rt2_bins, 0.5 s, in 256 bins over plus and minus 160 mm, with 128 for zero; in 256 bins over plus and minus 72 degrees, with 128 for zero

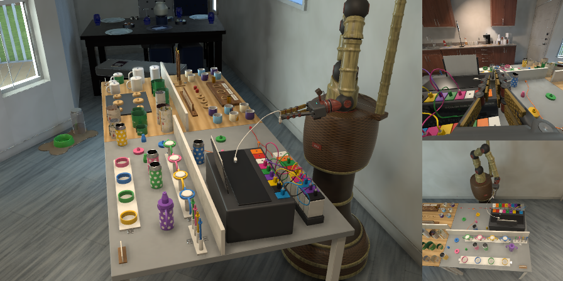R 517 35 325, 83 -53 -17, -54 -84 1, 11. Base. Camera 1839 1162 1102, -55 -69 -47, -78 63 -1

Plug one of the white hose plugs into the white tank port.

0 120 131 42 128 128 128 254 128 128 128
